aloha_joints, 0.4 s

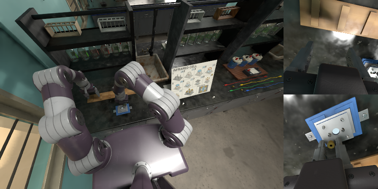R joints -35 39 24 91 0 26 -133, 398 44 55, 0 0 -100, 21 98 0, 23. L joints 11 36 26 77 0 43 -11, 507 273 113, -1 0 -100, -1 -100 0, 75. Torso joints 798. Base. Camera 11 -15 780, 52 -13 -84, -24 -97 0
[0.184, 0.620, 0.453, 1.336, 0.001, 0.744, -0.192, 0.79, -0.605, 0.672, 0.426, 1.584, -0.004, 0.452, -2.318, 0.25, 0.798, 0.000, 0.000, 0.000]

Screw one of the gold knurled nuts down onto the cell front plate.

[0.184, 0.620, 0.453, 1.335, 0.001, 0.745, -0.192, 0.79, -0.608, 0.672, 0.430, 1.583, -0.017, 0.447, -2.609, 0.11, 0.798, 0.000, 0.000, 0.000]
